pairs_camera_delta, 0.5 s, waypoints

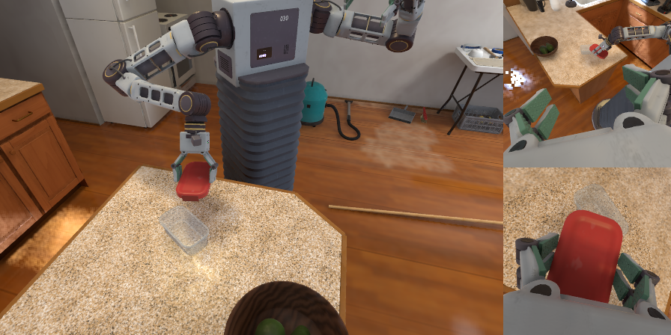R -177 36 888, -2 99 14, -100 -3 5, 97. L 324 -450 817, -60 80 7, -74 -59 32, 112. Camera 714, 0 -78 -63

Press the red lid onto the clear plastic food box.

R: position x=-29 y=+48 z=-83 rotation rx=-11.3 ry=-23.3 rz=-22.7 grip=-15 | L: position x=+0 y=+0 z=+0 rotation rx=+0.0 ry=+0.0 rz=-0.1
